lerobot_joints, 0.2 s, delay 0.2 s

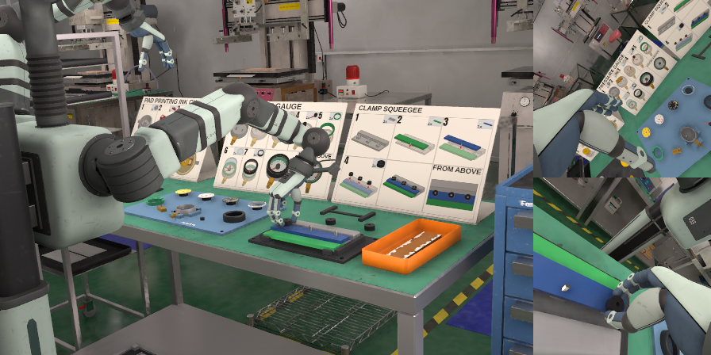R joints 112 5 13 56 72 -93 135, 483 -245 847, 0 -1 -100, -92 40 0, 22, tips 11 21 104, 19 55 105, 5 56 106, -9 36 47. L joints 170 17 56 86 75 -42 -28, 442 124 1218, 0 0 -100, -100 0 0, 81, tips 13 10 103, 18 -89 104, 3 -89 105, -11 -90 102. Torso joints 627. Base. Camera -610 -1126 1298, 74 63 -24, 64 -77 -6
{"right_j1.pos": 112.4, "right_j2.pos": 4.8, "right_j3.pos": 12.7, "right_j4.pos": 55.6, "right_j5.pos": 72.3, "right_j6.pos": -92.9, "right_j7.pos": 135.2, "right_grip.pos": 27, "right_thumb_x.pos": 11.5, "right_thumb_y.pos": 20.8, "right_thumb_z.pos": 104.3, "right_index_x.pos": 19.2, "right_index_y.pos": 55.1, "right_index_z.pos": 104.6, "right_middle_x.pos": 5.4, "right_middle_y.pos": 56.1, "right_middle_z.pos": 105.5, "right_ring_x.pos": -8.8, "right_ring_y.pos": 36.3, "right_ring_z.pos": 47.2, "left_j1.pos": 169.7, "left_j2.pos": 16.8, "left_j3.pos": 56.3, "left_j4.pos": 85.8, "left_j5.pos": 74.7, "left_j6.pos": -41.6, "left_j7.pos": -27.7, "left_grip.pos": 100, "left_thumb_x.pos": 12.6, "left_thumb_y.pos": 10.3, "left_thumb_z.pos": 103.3, "left_index_x.pos": 17.7, "left_index_y.pos": -89.0, "left_index_z.pos": 104.3, "left_middle_x.pos": 3.4, "left_middle_y.pos": -89.5, "left_middle_z.pos": 105.3, "left_ring_x.pos": -10.6, "left_ring_y.pos": -90.1, "left_ring_z.pos": 102.1, "t1.pos": 626.5, "forward.pos": 0.0, "left.pos": 0.0, "turn_left.pos": 0.0}

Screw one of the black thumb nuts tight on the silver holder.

{"right_j1.pos": 114.6, "right_j2.pos": -2.3, "right_j3.pos": 4.6, "right_j4.pos": 60.3, "right_j5.pos": 60.0, "right_j6.pos": -92.1, "right_j7.pos": 128.5, "right_grip.pos": 42, "right_thumb_x.pos": 11.7, "right_thumb_y.pos": 14.4, "right_thumb_z.pos": 104.2, "right_index_x.pos": 19.4, "right_index_y.pos": 61.9, "right_index_z.pos": 104.6, "right_middle_x.pos": 5.4, "right_middle_y.pos": 63.9, "right_middle_z.pos": 104.6, "right_ring_x.pos": -8.8, "right_ring_y.pos": 35.3, "right_ring_z.pos": 49.2, "left_j1.pos": 169.7, "left_j2.pos": 16.9, "left_j3.pos": 56.3, "left_j4.pos": 85.9, "left_j5.pos": 74.7, "left_j6.pos": -41.5, "left_j7.pos": -27.7, "left_grip.pos": 100, "left_thumb_x.pos": 12.6, "left_thumb_y.pos": 10.3, "left_thumb_z.pos": 103.3, "left_index_x.pos": 17.7, "left_index_y.pos": -89.0, "left_index_z.pos": 104.3, "left_middle_x.pos": 3.4, "left_middle_y.pos": -89.5, "left_middle_z.pos": 105.3, "left_ring_x.pos": -10.6, "left_ring_y.pos": -90.1, "left_ring_z.pos": 102.1, "t1.pos": 626.6, "forward.pos": 0.0, "left.pos": 0.0, "turn_left.pos": 0.0}
